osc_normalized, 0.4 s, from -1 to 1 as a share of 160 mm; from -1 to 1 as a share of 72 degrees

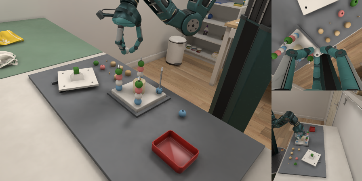R 457 157 159, -1 0 -100, -48 -88 0, 19, tips 0 -17 151, 16 9 152, -15 8 151. Base. Camera 425 835 429, -1 -83 -56, -100 -2 5

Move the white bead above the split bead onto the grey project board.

[0.360, -0.286, -0.319, 0.002, 0.007, -0.180, 0.95, 0.000, 0.000, 0.000, 0.000, 0.000, 0.000, 0.000, 0.000, 0.000, 0.000, 0.000, 0.000]
